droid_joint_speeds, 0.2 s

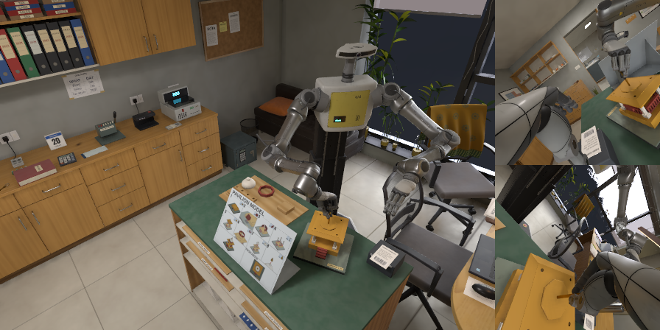R joints 40 42 -21 88 94 -90 -95, 665 -238 195, 32 23 -92, -53 85 3, 0, tips 17 41 134, 18 58 135, 7 47 72, -11 42 66. L joints 49 44 -61 105 32 -32 36, 697 29 232, 28 -31 -91, -62 67 -42, 104, tips 9 10 133, 25 -112 135, 6 -113 135, -11 -113 131. Torso joints 914. Base. Camera 1665 -641 1183, -83 3 -56, 7 100 -5

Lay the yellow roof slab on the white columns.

[-0.01, -0.01, -0.01, -0.01, -0.01, 0.01, -0.02, 1.00, 0.000, 0.000, 0.000, 0.000, 0.000, 0.000, 0.000, 0.000, 0.000, 0.000, 0.000, 0.000, 0.00, 0.00, 0.00, 0.00, 0.00, 0.00, 0.00, 0.00, 0.000, 0.000, 0.000, 0.000, 0.000, 0.000, 0.000, 0.000, 0.000, 0.000, 0.000, 0.000, 0.000, 0.000, 0.000, 0.00]
